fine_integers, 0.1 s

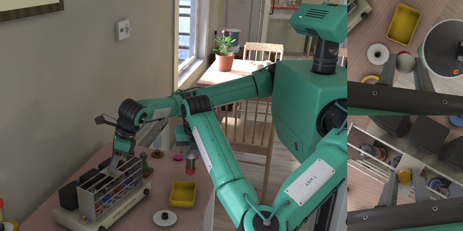R 750 8 183, 36 1 -93, 0 -100 -1, 24. L 493 59 240, -1 -36 -93, -100 2 0, 28. Base. Camera 677 1036 806, -12 -91 -40, -99 12 1
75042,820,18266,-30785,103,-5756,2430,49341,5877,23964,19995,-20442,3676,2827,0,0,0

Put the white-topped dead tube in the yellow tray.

75023,850,18360,-30790,101,-5762,5030,49318,5904,23977,19989,-20433,3672,2727,-3,2,-3
